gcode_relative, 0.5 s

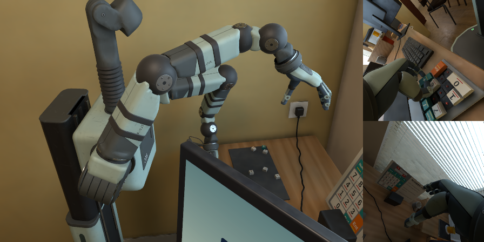R 562 15 565, 0 0 -100, 100 0 0, 81, tips 13 -10 103, 18 89 104, 3 90 105, -11 90 102. L 287 280 27, 1 0 -100, -24 97 0, 7, tips 14 -25 91, 15 -51 92, 6 -38 53, -8 -36 47. Base. Camera 402 -822 1065, -16 81 -56, 99 16 -6

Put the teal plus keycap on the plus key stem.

T1 G91 G1 X0.3 Y0.2 Z-0.1
T2 G91 G1 X0.3 Y0.2 Z0.2 A0.0 B0.0 C0.0 S11.2
T2 M100 (thumb) 0.2 5.5 0.6
T2 M100 (index) 0.0 -4.8 1.1
